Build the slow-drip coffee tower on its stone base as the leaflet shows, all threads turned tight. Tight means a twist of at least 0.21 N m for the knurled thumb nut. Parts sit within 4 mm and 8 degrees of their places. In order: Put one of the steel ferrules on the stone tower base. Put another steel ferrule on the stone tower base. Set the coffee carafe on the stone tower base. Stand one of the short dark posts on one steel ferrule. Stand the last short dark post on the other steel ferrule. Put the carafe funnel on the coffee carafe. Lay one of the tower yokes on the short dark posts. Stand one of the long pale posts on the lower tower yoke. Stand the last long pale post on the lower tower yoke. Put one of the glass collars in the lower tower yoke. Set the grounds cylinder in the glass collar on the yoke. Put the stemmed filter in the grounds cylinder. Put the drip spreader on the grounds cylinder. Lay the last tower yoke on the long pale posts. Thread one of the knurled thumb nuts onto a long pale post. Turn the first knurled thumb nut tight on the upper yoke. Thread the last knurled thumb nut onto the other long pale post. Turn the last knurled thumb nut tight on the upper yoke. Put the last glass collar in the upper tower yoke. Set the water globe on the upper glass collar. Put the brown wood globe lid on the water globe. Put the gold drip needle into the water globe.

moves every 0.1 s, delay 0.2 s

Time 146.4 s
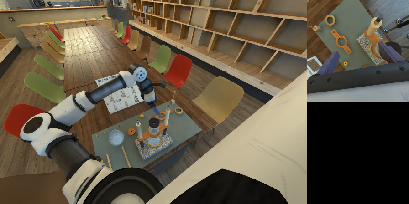C546 R509614352538592502507499400102e418578294 E468546

R507547533500502510500
R507550529501502510500
R507552525501502510500e529516525
R507554522501502511500
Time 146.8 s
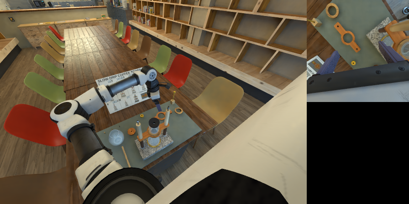C546 R513630368526597500505499400102e429579308 E468546

R507555520500502510500
R508555518500501510500
R508555515501501509500
R507550512501501507500
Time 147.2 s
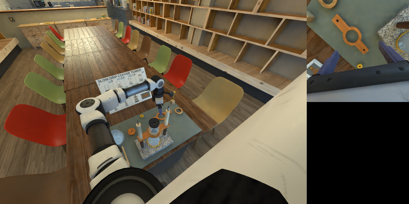C546 R516652377512599500502499400102e441586317 E468546

R506540508501501505500
R504525505501501503500
R502512501
hold
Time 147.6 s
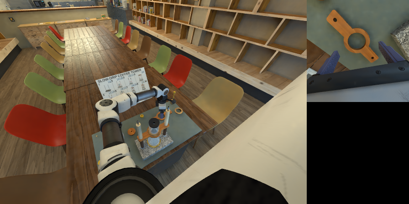C546 R519672382502600500501500400102e452593323 E468546

hold
hold
R500511500
R500521500
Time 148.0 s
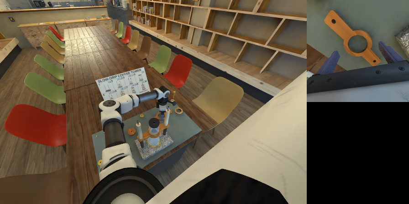C546 R519675383500600500500500400102e454594323 E468546

R500525499
R500520500
R501511500
R500504500
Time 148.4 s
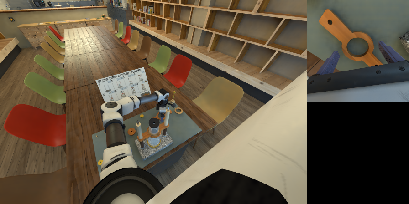C546 R519681383500600500501500400102e455598323 E468546

hold
R499500500500500500460
R500500500500500500460
R500500500500500500460
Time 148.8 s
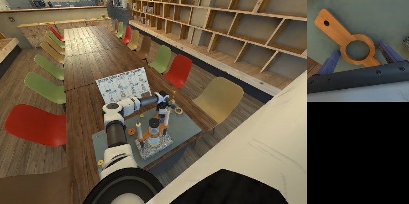C546 R519684383500600500501500400102e456599323 E468546

R500500500500500500460
R500500500500500500460
R500500500500500500490
R500498500500500500490
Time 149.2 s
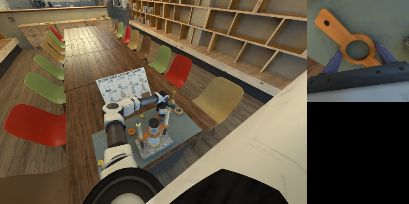C546 R519684383500600500501500400083e456599323 E468546

R500489499500500500490
R499477498
R496463493
R494453488
R492448484
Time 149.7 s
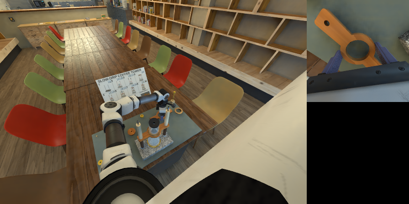C546 R519678382500600501500501400083e454597323 E468546

R491448482e480475492
R491448480e480476490
R491448479
R491448478
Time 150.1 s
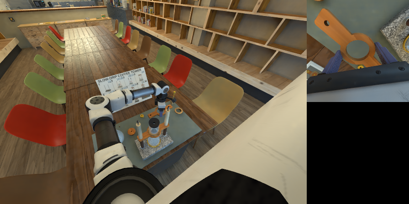C546 R516657376500600501500501400083e446586320 E468546

R491449477
R491449476
R491450475
R491450474
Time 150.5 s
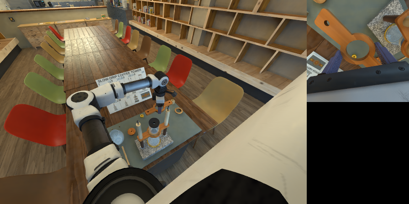C546 R512636366500600501500501400083e438575315 E468546

R491450473499500500500
R491451472
R491453471
R492455467
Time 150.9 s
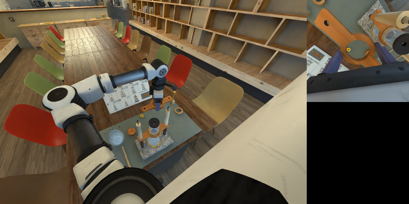C546 R508615356500600501500501400083e431564308 E468546

R494458462
R496466456e488486479
R498475451
R501488447
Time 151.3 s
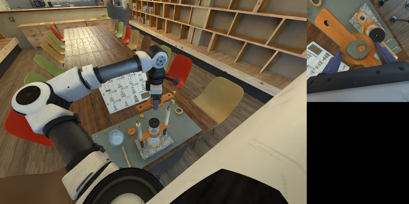C546 R505598341500600501500501400083e426555300 E468546

R503498447
R505506456
R504508469
R503506484
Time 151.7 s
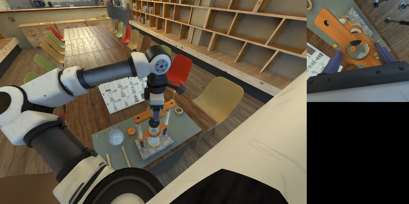C546 R505593320500600501500501400083e421551291 E468546

hold
hold
hold
R498501508
R496502516
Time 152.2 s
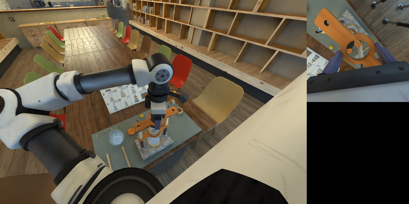C546 R506595314500600500500500400083e420551289 E468546

R495503521
R494503521
R495504519
R495505516
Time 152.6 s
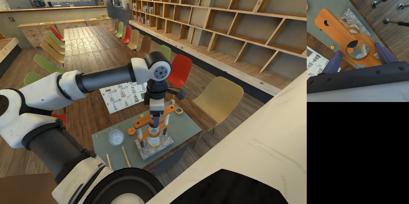C546 R505596320500600500500500400083e420552290 E468546

R497506510
R499505504
R500505500
R500505499
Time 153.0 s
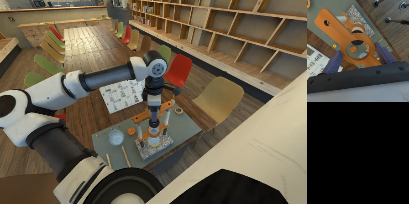C546 R503598326500600500500500400083e420554291 E468546

R500506500
R500506500
hold
R500501500
